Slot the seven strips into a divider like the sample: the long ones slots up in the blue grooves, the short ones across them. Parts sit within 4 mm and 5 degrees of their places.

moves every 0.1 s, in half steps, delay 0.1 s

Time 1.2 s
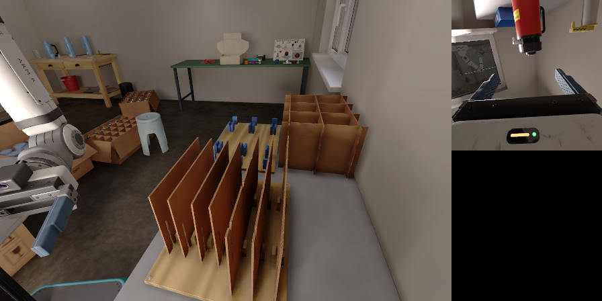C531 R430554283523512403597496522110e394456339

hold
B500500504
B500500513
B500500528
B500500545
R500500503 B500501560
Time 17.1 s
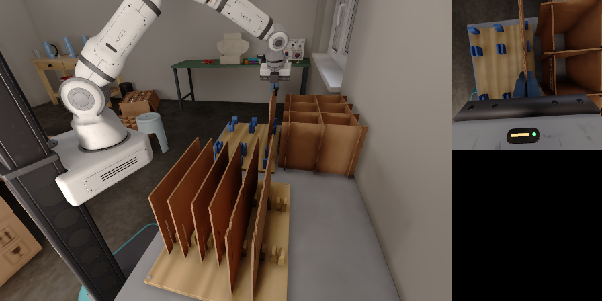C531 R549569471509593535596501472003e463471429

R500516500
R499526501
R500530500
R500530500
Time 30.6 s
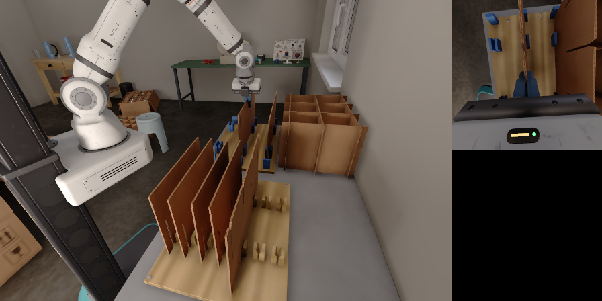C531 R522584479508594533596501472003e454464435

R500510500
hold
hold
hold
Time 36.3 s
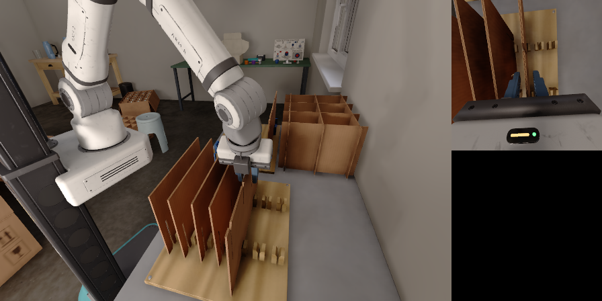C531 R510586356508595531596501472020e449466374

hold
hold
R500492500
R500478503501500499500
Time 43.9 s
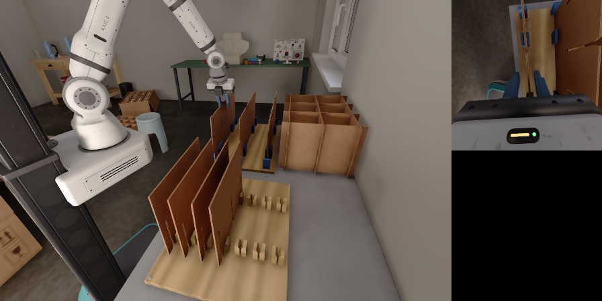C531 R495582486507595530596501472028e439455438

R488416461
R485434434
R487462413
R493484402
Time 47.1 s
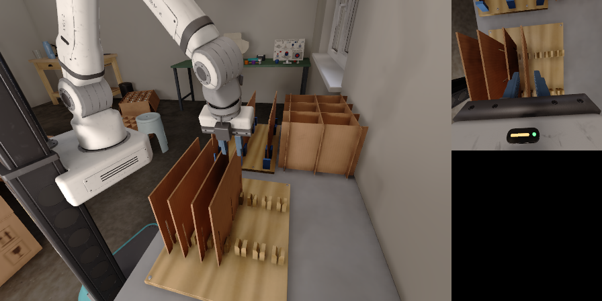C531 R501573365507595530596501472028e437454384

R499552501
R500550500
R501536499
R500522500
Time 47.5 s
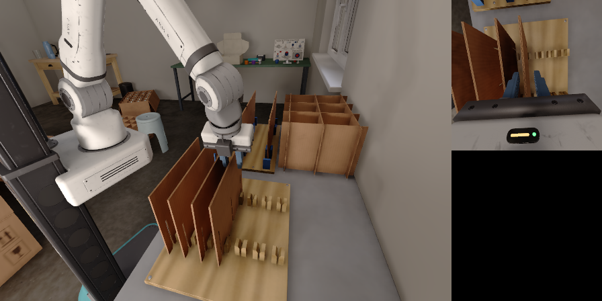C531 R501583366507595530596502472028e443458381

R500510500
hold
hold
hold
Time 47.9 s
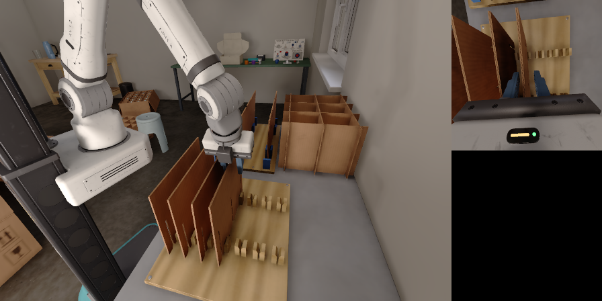C531 R501586366507595530596502472028e445460380

R500500500500500500472
hold
hold
hold
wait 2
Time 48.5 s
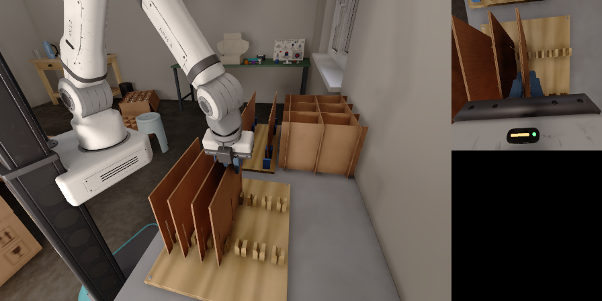C531 R501586366507595530596502472007e445460380

hold
hold
R499490501
R500476503
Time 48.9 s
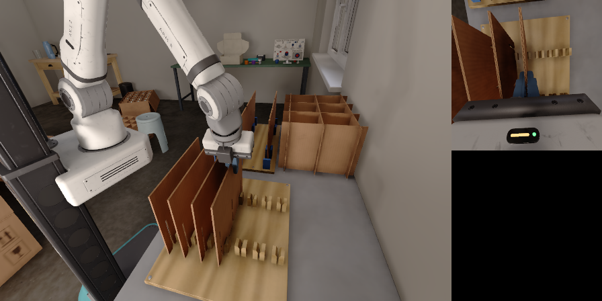C531 R501586366507595530596502472003e445460380

R501454501
R500426500
R499406499
R499394501
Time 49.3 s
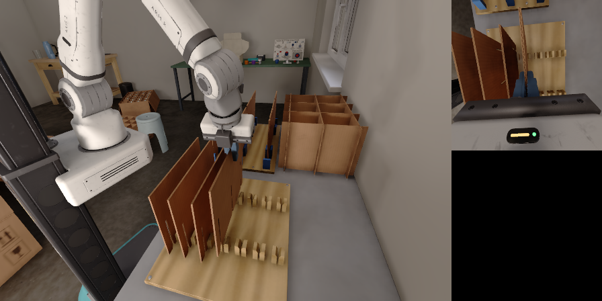C531 R501574366507595530596501472003e439456383

R500390503
R501390504
R502392511
R505394523
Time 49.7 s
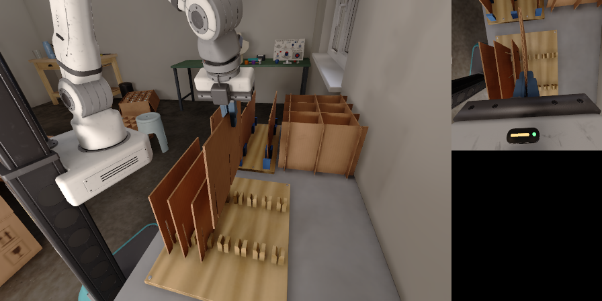C531 R501550366507595530596501472003e428449390

R510400537
R515410554500502500500
R519436567500510500500
R520468574501522499500
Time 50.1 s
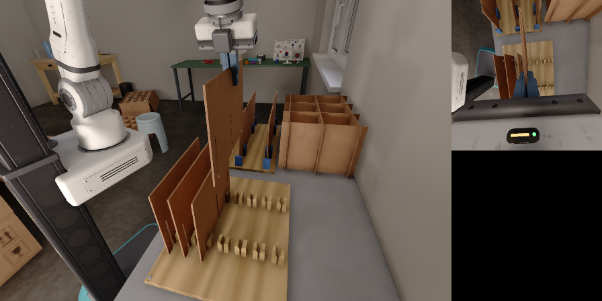C531 R504529376508595529596501471003e420445397

R519490567501532499500
R515498551501538499500
R512500541500538500500
R510500540500538500500
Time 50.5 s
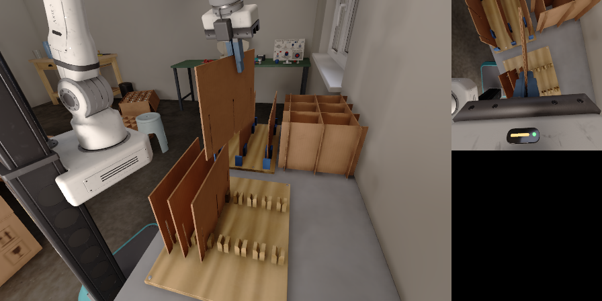C531 R508527389515595526585501448003e415443403

R510500540500538500500
R510498537500538500500
R510498537501536499500
R510500540501536499500
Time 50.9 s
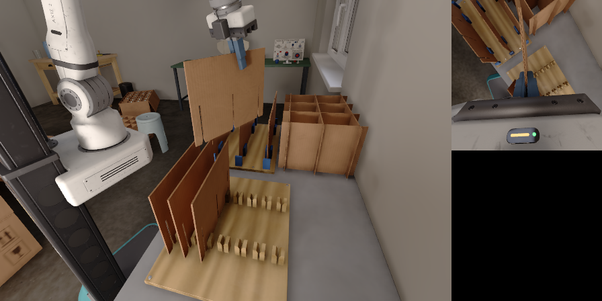C531 R510527398522595520567501426003e412442406

R510500540500538500500
R512500539500538500500
R509500538500538500500
R507498537500538500500
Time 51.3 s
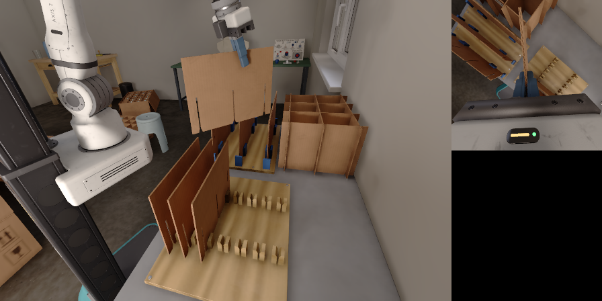C531 R512527406527596513543500410003e409441409

R509498538501538499500
R509500538503536500500
R509500538501536501500
R509500538500538500500
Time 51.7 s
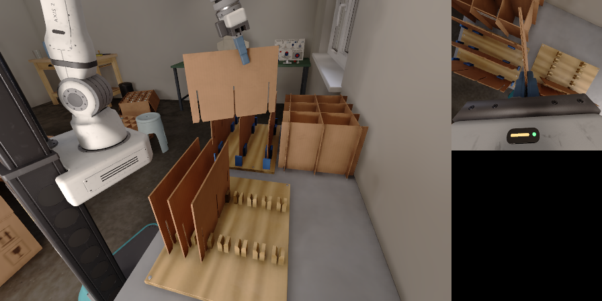C531 R514527414529595505516500401003e408441411

R509500538500538500500
R507502540500538500500
R510504546500536500500
R514506558501534501500
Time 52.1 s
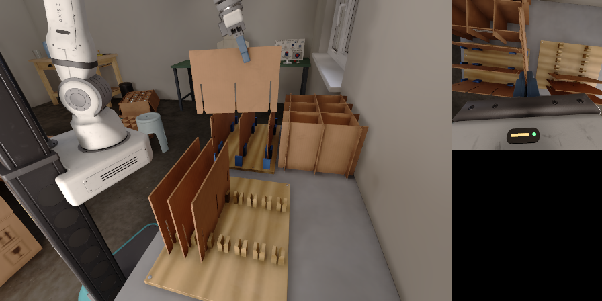C531 R516527423529595495488499401003e411442413

R514508558501526501500
R511512544500514500500
R508510526
hold
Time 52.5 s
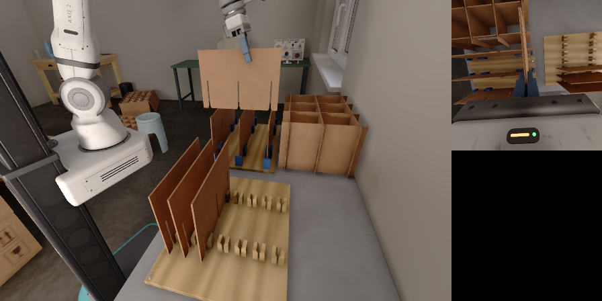C531 R519530434528596490472499404003e417443417

hold
hold
hold
R499508499
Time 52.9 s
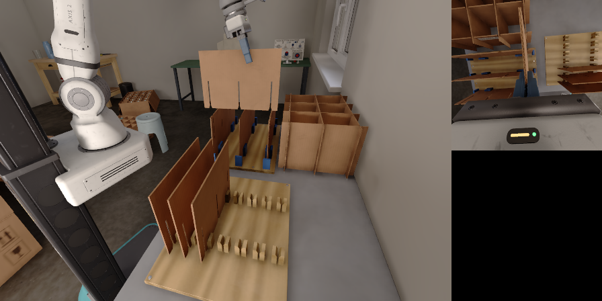C531 R519530434528596491472499404003e417443417

R497518497501500499500
R499526496
R499530496
R499530499
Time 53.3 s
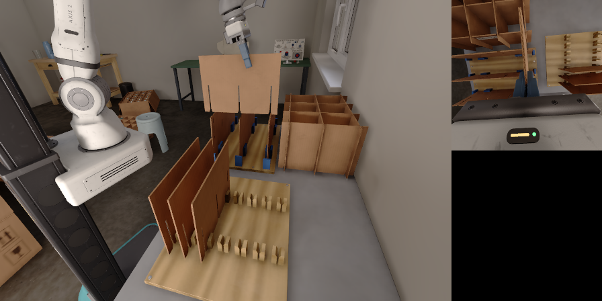C531 R519534434529595491472500404003e418443417

R500528500
R500528500
R500532500
R500544500
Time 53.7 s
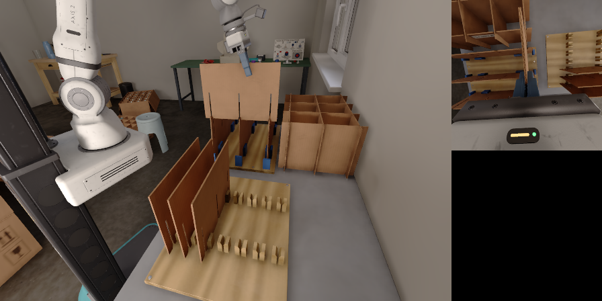C531 R519541434529595491472500404003e420444418

R500558500
R500568500
R500570500
R499560501
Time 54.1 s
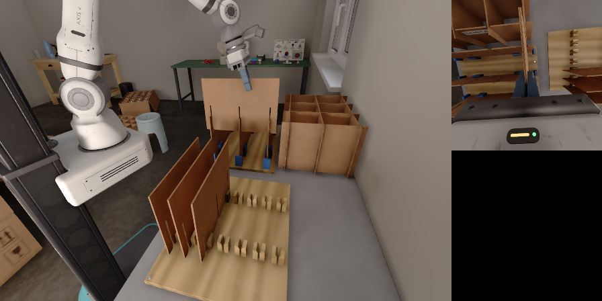C531 R519554434529595491472500404003e426446419

R500548500
R499540499
R499538499
R500542500
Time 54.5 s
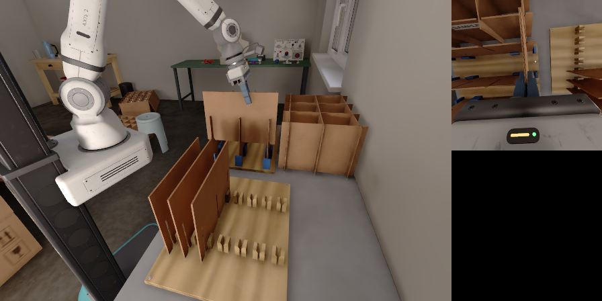C531 R519565434529595491472500404003e432448421

R499552501
R500560500
R500564500
R500560500
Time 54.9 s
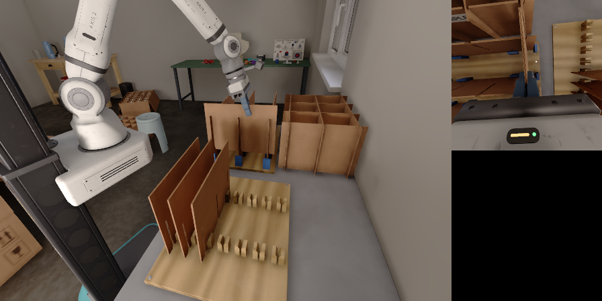C531 R519577434529595491472500404003e439452423

R500550500
R500534500
R499520499
R499510499
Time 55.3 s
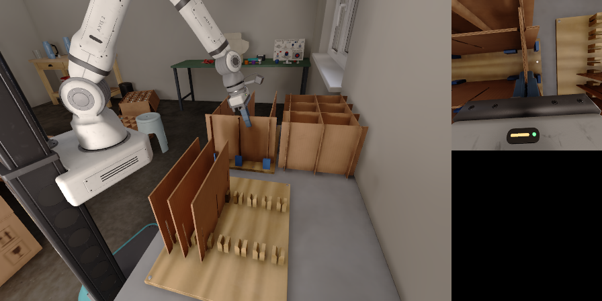C531 R519586434529595491472500404003e446456424

R500504500
hold
hold
hold
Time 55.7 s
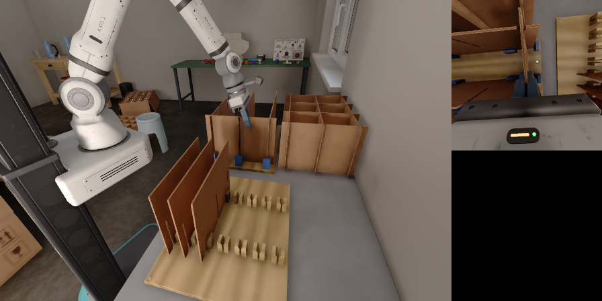C531 R519587434528595491472499404003e447457425

R500500500
hold
hold
hold
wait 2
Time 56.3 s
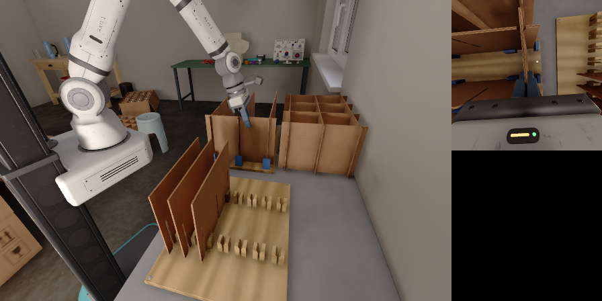C531 R519587434529595491472499404003e447457425

hold
hold
R500500500500500500525
hold
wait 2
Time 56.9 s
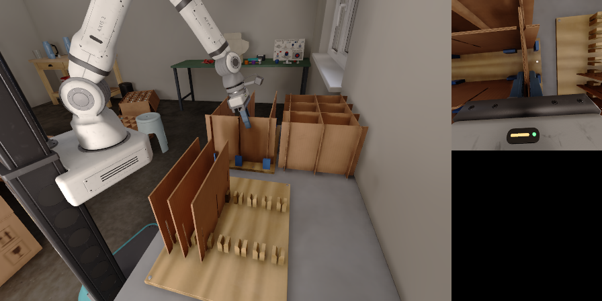C531 R519587434529595491472499404015e447457425

hold
hold
hold
R500490500
R499476499
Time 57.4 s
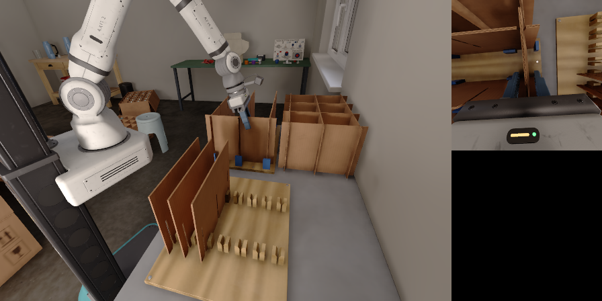C531 R519587434529595491472499404028e447457425

R499452499
R499426499
R493416481
R486420453
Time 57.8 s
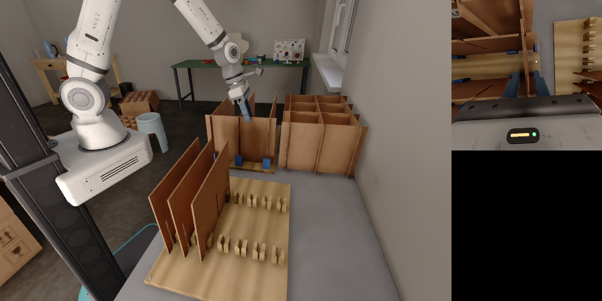C531 R519577434529595491472500404028e440452423

R479442434500490500500
R477468431500476500500
R479486443500468500500
R483496456499464501500
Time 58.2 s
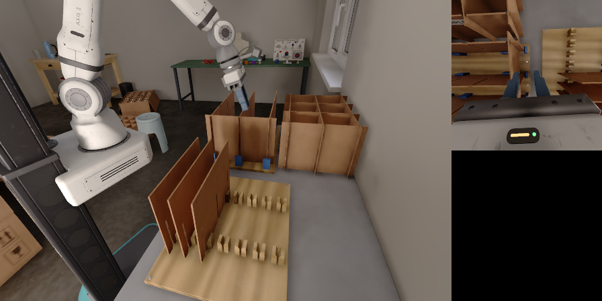C531 R514564421530595494481500402028e428446415

R484500463497464500500
R484500466499464499500
R483500464500464500500
R483500464500462500500
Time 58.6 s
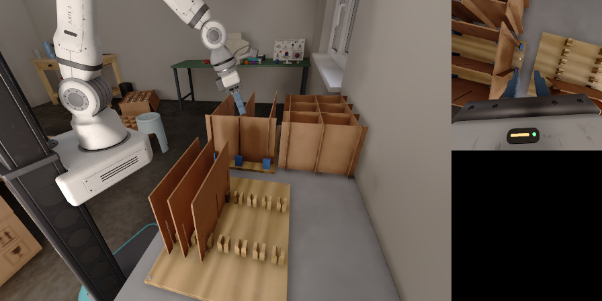C531 R511563413530595503507500400028e423445411

R484502466500462500500
R481500465500464500500
R481500465497464500500
R483500464497464500500
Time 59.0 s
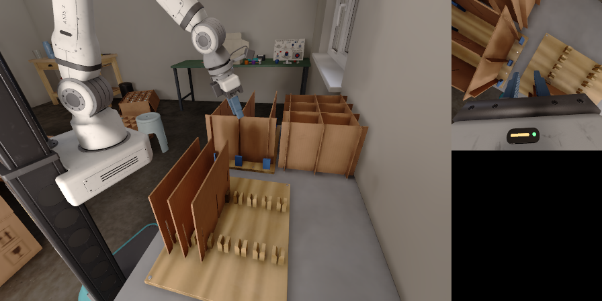C531 R507563405528595512534501406028e422444407

R483500464500464500500
R483500464500464500500
R481500465500462500500
R481502465500462500500
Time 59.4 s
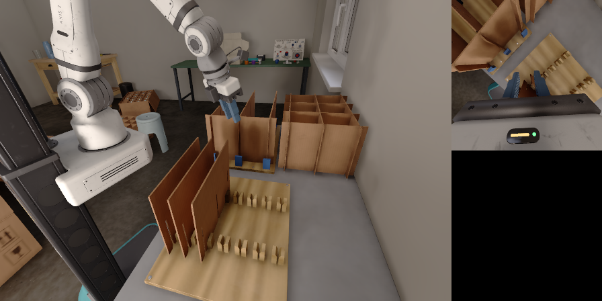C531 R503563397525595519558501419028e421444403

R483502464500464500500
R483500464499464501500
R481500465499464501500
R480500464500464500500
